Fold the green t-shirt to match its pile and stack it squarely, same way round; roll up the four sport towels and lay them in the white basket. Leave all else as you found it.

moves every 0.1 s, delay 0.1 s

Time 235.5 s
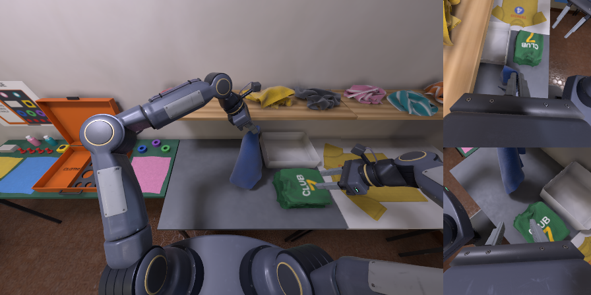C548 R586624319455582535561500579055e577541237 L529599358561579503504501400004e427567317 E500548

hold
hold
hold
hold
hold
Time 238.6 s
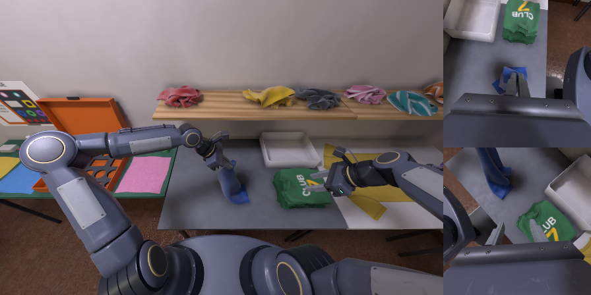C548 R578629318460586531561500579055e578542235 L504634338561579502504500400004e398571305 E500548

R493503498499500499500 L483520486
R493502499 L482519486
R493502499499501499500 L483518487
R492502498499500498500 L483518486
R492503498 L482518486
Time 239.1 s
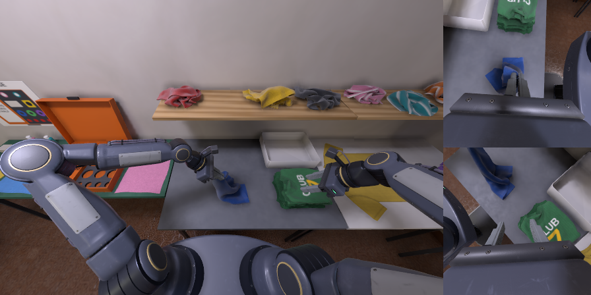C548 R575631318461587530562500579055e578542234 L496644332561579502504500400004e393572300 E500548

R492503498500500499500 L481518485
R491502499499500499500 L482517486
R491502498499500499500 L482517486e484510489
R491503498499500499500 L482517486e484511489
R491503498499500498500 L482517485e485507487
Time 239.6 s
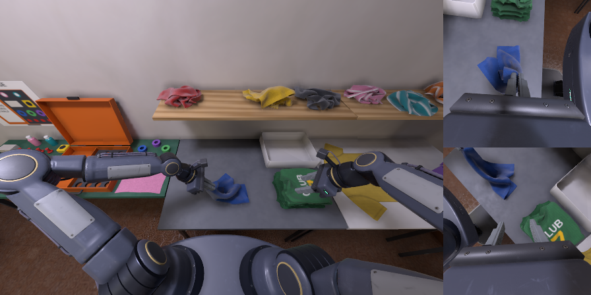C548 R570632318464589528561500579055e578542234 L486655324561579502504500400004e384577293 E500548

R490503498 L481518485e487507487
R490503499499500499500 L482517486e488508487
R490502499 L482518486e488508487
R490502498499500499500 L482518487e489508487
R490503498499500498500 L482518487e488509486
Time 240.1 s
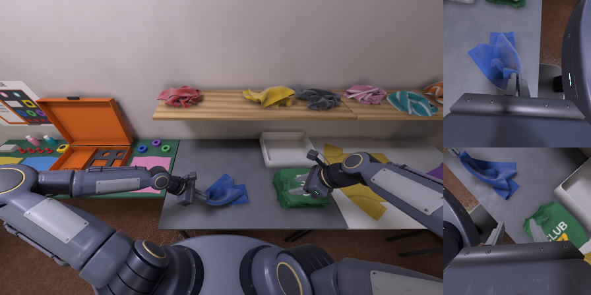C548 R565634317466590527561500579055e578542234 L477664318561579502504500400004e378580287 E500548

R490503498 L482518487e489510486
R490503498499500498500 L482518487e489510486
R490503498499500498500 L482519487e488511485
R489503499498500498500 L483519487e490512486
R488503498498500498500 L483519488500500500500e490512485
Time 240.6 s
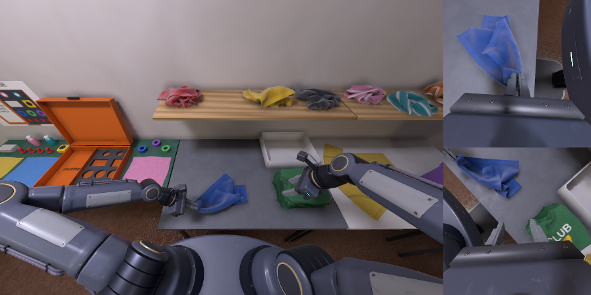C548 R559636317469592525561500579055e578542236 L466675311561579502504500400004e371587278 E500548

R488502498498500497500 L483519489e490513484
R489502498 L483518489e491513484
R491502499499500498500 L486515490e493510487
R494502499 L490511493e496507491
R497501499 L495506496e498504496
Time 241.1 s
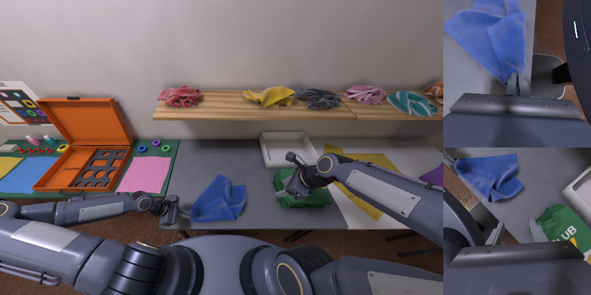C548 R554638317473594522562499579055e578541238 L458684306562579502504500400004e367593271 E500548

Le500501499
hold
hold
hold
R500500499
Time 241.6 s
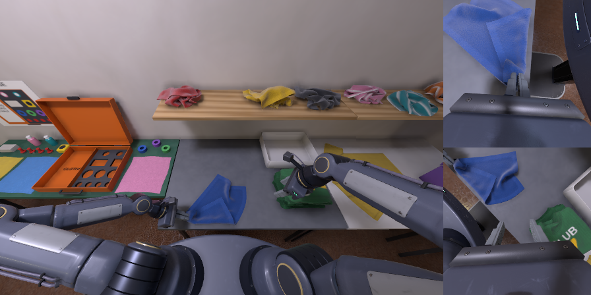C548 R553638317473594522561499579055e578541238 L457685305561579502504500400004e367593270 E500548

R501500499 L501499500
hold
R501500499 L501500500
hold
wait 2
L496500500
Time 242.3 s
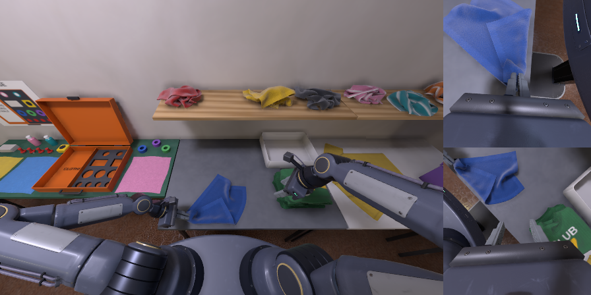C548 R553638317473594521561500579055e578541238 L457685305561579502504500400004e367593271 E500548

L492501501
L488501502
L484502503
L483503503
L483503503
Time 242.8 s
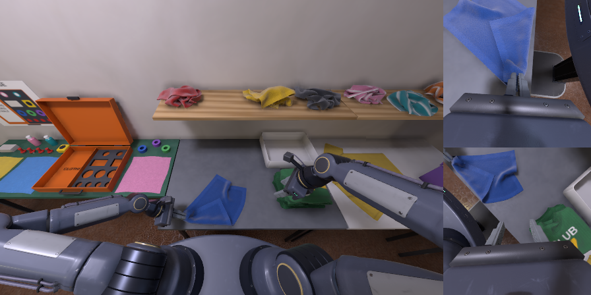C548 R553638317473594521561500579055e578541238 L451686306562579502504500400004e365596263 E500548

L483502503
L484502503500501500500
L487502503
L491501502500500500529
L495500501
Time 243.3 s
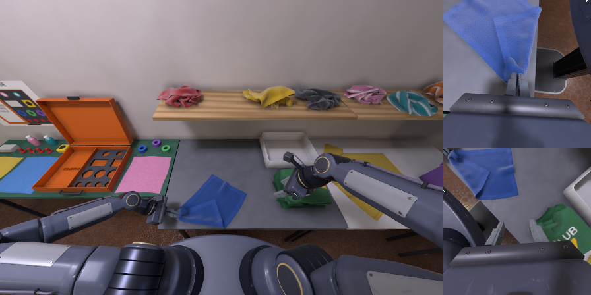C548 R553638317473594521561500579055e578541238 L443688308562579502503500400004e364599258 E500548

hold
hold
hold
hold
L500500499
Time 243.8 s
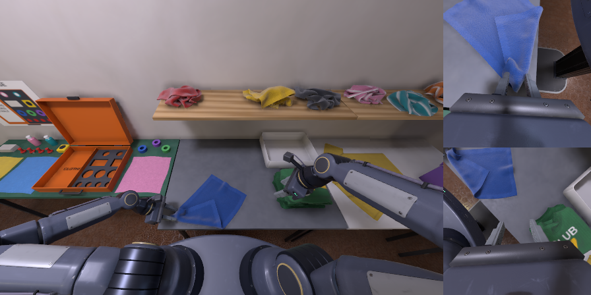C548 R553638317473594521561499579055e578541238 L442688308562579502503500400033e364599257 E500548

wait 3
R498505501500500501496 L501490501500500500503
R494511503501500502489 L501480503500501501506
R490517504503500504500 L500472507500502502500
R488521505503500505486 L500469512500502502508
R486522506503499505500 L502475516500503501500
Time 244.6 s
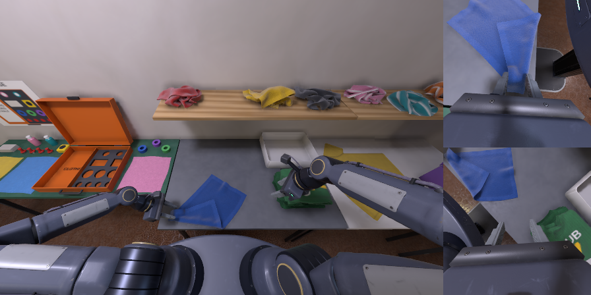C548 R550644318469592524562500579041e577540246 L442679311560580501501500400041e366590258 E500548

R486520507504499505500 L504486519500505499500
R486519506504499505500 L506492525500506498500
R486518506503499504500 L509494531500507497500
R485516506503498504500 L512495536500507497500e501522539
R485516506504498504500 L515496538500507497500
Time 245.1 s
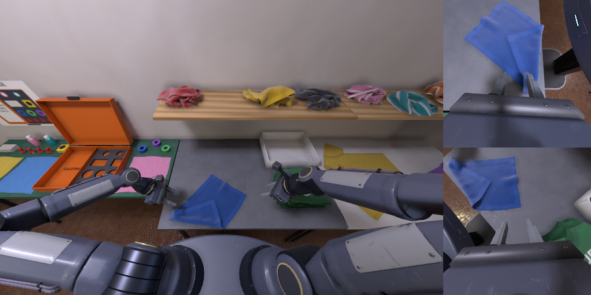C548 R543654322462588528560501580041e574539260 L444672323561579495492500400041e366593268 E500548

R486516506504498505500 L517497538500507497500
R486516506504498505500 L518497535500507497500
R486516507504498505500 L520497531500507497500
R486517507503498505500 L520498526500507498500
R486517506503499505500e515520532 L521500521499508498500
